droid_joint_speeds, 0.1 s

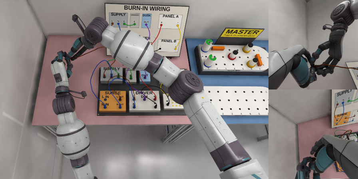R joints 91 -2 -66 52 76 -76 103, 839 286 317, -22 80 -56, 59 -35 -73, 28, tips 21 34 153, 34 82 155, 9 82 155. L joints 31 15 4 102 26 -24 16, 844 305 304, 86 -31 -41, -50 -31 -81, 0, tips 24 -45 133, 29 -70 136, 9 -56 78. Torso joints 552. Base. Camera 216 198 1201, 38 -18 -91, -28 -96 7

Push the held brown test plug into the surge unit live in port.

[-0.01, 0.01, 0.00, 0.03, -0.01, 0.00, 0.02, 0.82, -0.001, 0.030, 0.000, 0.000, -0.025, 0.000, 0.000, -0.030, 0.000, 0.00, 0.00, 0.00, 0.01, 0.00, 0.00, 0.00, 1.00, 0.000, 0.000, 0.000, 0.000, 0.000, 0.000, 0.000, 0.000, 0.000, 0.000, 0.000, 0.000, 0.00]
